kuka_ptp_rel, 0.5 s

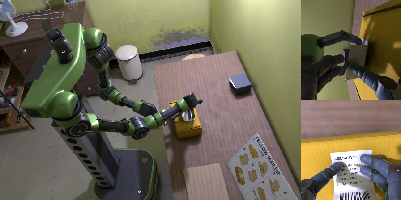R joints -35 37 58 38 -83 107, 556 193 858, 1 0 -100, 29 -96 0, 32, tips 0 -25 146, 12 25 146, -12 23 147. L joints -28 -20 119 -27 -73 49, 492 170 891, 92 31 -22, -21 -7 -98, 9, tips 0 6 144, 12 -20 147, -12 -21 146. Torso joints 618. Base. Camera 689 -866 2339, -21 61 -77, 98 14 -16

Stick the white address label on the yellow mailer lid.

R: PTP_REL {A1 0.00, A2 0.02, A3 -0.05, A4 0.00, A5 0.02, A6 -0.01}
R: GRIP(38.6)
R: SET_middle({middle_x 0.0, middle_y 1.3, middle_z 0.0})
L: GRIP(8.0)
L: SET_index({index_x 0.0, index_y 1.6, index_z -0.9})
L: SET_middle({middle_x 0.0, middle_y 1.2, middle_z 0.6})
